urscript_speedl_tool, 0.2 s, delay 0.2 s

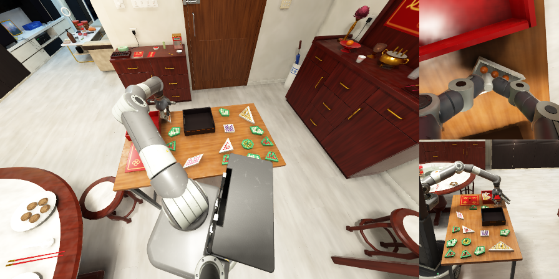R -334 763 805, 1 100 9, 15 -10 98, 7, tips 0 -18 175, 30 126 156, 0 13 178, -30 124 157. Base. Head -76 53. Camera 812, 0 80 60, 100 0 0

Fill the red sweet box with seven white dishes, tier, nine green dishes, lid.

speedl(in_tool([0.063, -0.012, -0.133, -0.01, 0.12, -1.12]), a=5)
rq_move(255)
set_thumb([0.000, 0.000, 0.000])
set_index([0.000, 0.000, 0.000])
set_middle([0.000, 0.000, 0.000])
set_ring([0.000, 0.000, 0.000])
set_base([0.000, 0.000, 0.00])
set_head([0.00, 0.00])
